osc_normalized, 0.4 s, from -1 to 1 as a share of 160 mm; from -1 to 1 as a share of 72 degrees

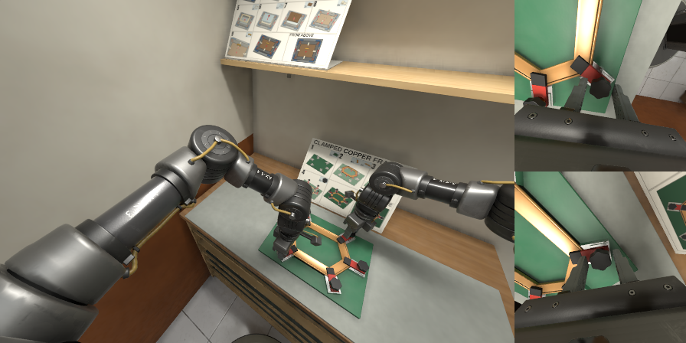R 531 -324 66, 0 0 -100, 56 -83 0, 43. L 431 -61 67, 0 0 -100, -87 49 0, 43. Base. Camera 135 8 690, 76 8 -65, 10 -99 0

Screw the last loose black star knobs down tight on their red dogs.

[-0.086, -0.082, 0.314, 0.000, 0.000, 0.000, 0.22, -0.056, 0.064, 0.311, 0.000, 0.000, 0.000, 0.22, 0.000, 0.000, 0.000]
